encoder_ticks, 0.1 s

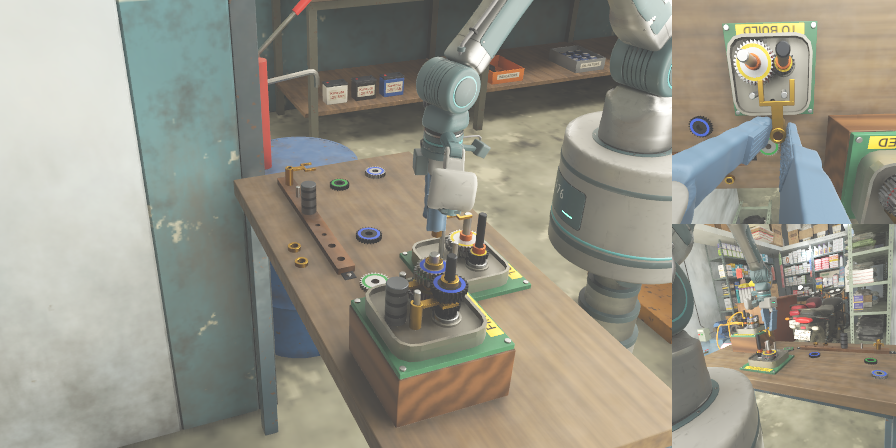R joints -28 36 99 0 45 33, 534 268 939, 1 0 -100, 9 100 0, 16. Torso joints 196. Base. Camera 846 1301 1567, -11 -85 -51, -99 13 0
1729,2462,3169,2047,2555,2425,16,196,0,0,2048

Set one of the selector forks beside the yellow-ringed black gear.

1724,2449,3201,2052,2533,2426,0,196,0,0,2048
